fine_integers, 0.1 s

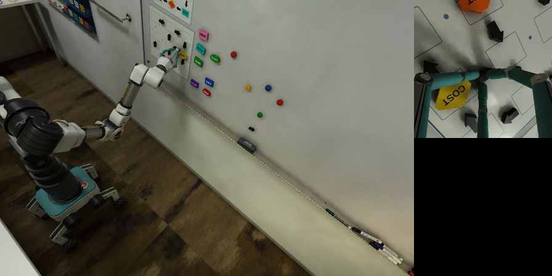R 835 -93 1140, 92 40 -1, -19 46 87, 15, tips 0 -14 199, 12 7 197, -13 7 199. Base. Camera 22 -830 1819, 55 26 -79, 63 -76 19
83456,-9255,114005,5365,16114,11275,1521,0,-1356,19917,1155,667,19746,-1324,727,19919,0,0,0

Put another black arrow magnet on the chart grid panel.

83582,-10326,113984,7058,15001,9394,2280,0,-1956,19917,1455,867,19846,-1824,1027,19919,-9,12,1
